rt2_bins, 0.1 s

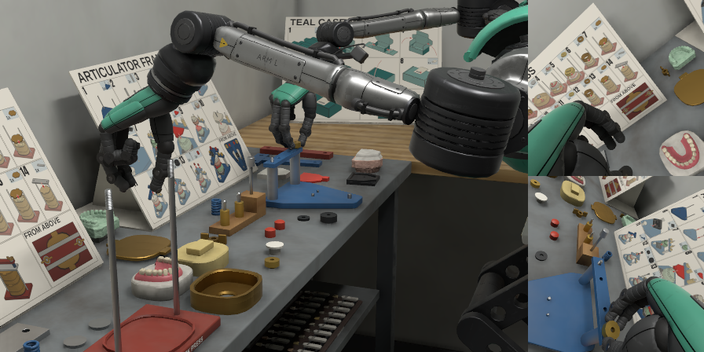R 527 -143 98, 0 -1 -100, 58 82 -1, 14, tips 15 32 124, 24 62 125, 6 61 125, -9 40 58, -21 40 53. L 526 440 175, 0 0 -100, -100 1 0, 28, tips 15 -26 124, 23 -69 125, 6 -68 125, -10 -40 66, -21 -39 59. Base. Camera -33 1378 479, 37 -89 -27, -93 -38 -1

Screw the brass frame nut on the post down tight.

0 128 128 127 130 127 95 255 128 127 129 128 128 128 128 128 128 128 128 128 128 128 128 128 128 128 128 128 128 180 128 128 128 128 128 128 128 128 128 128 128 128 128 128 128 128 128 128
